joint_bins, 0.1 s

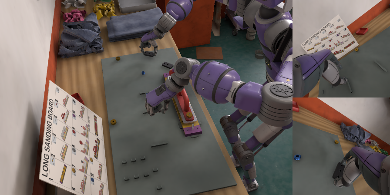R joints 113 75 -103 115 42 -69 89, 500 -373 48, 0 0 -100, 82 -57 0, 35, tips 15 12 124, 15 80 125, 6 44 67, -10 41 59. L joints 128 50 -100 110 61 -68 66, 571 170 160, 0 0 -100, -100 0 0, 16, tips 15 -25 124, 15 -69 126, 7 -43 74, -10 -40 66. Torso joints 399. Base. Camera 695 855 915, -9 -71 -70, -98 19 -7

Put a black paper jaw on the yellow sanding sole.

128 128 128 128 128 128 128 53 128 128 128 128 128 128 128 128 128 128 128 128 128 128 128 128 128 128 128 41 128 128 128 128 128 128 128 128 128 128 128 128 128 128 128 128
